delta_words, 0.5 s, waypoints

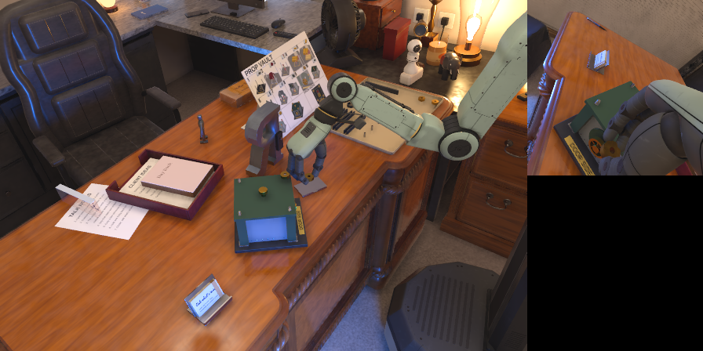R 65 798 927, 2 100 0, -88 2 -47, 18, tips 19 36 149, 31 74 150, 8 73 150, -13 51 67. Base. Camera 983, -5 65 76, 100 8 0

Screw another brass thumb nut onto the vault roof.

R left 54 down 9 near 79 ccw 13 close 15t501512497i499494498m500494497r500500500 B500500500
